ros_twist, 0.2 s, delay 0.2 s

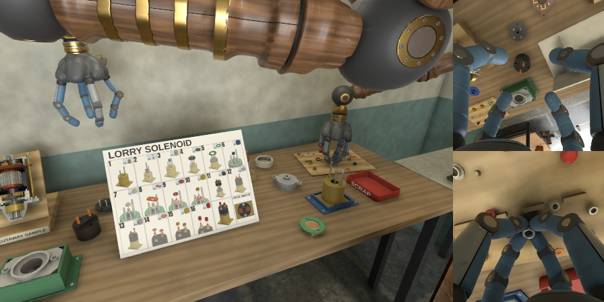R 632 -205 29, 0 0 -100, -94 -34 0, 13, tips 0 -16 179, 17 0 179, 0 17 179, -17 0 178. L 642 696 337, 0 0 -100, 33 -94 0, 83, tips 0 52 179, 51 0 179, 0 -51 179, -51 0 179. Base. Camera -191 553 569, 86 -28 -43, -32 -95 -3

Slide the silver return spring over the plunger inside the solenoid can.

right_twist: {linear: {x: 0.000, y: -0.001, z: 0.061}, angular: {x: 0.00, y: 0.00, z: 0.00}}
right_gripper: {position: 0.000}
right_thumb: {thumb_x: 0.000, thumb_y: 0.000, thumb_z: 0.000}
right_index: {index_x: 0.000, index_y: 0.000, index_z: 0.000}
right_middle: {middle_x: 0.000, middle_y: 0.000, middle_z: 0.000}
right_ring: {ring_x: 0.000, ring_y: 0.000, ring_z: 0.000}
left_twist: {linear: {x: 0.000, y: 0.000, z: 0.000}, angular: {x: 0.00, y: 0.00, z: 0.00}}
left_gripper: {position: 0.084}
left_thumb: {thumb_x: 0.000, thumb_y: 0.000, thumb_z: 0.000}
left_index: {index_x: 0.000, index_y: 0.000, index_z: 0.000}
left_middle: {middle_x: 0.000, middle_y: 0.000, middle_z: 0.000}
left_ring: {ring_x: 0.000, ring_y: 0.000, ring_z: 0.000}
cmd_vel: {linear: {x: 0.000, y: 0.000}, angular: {z: 0.00}}
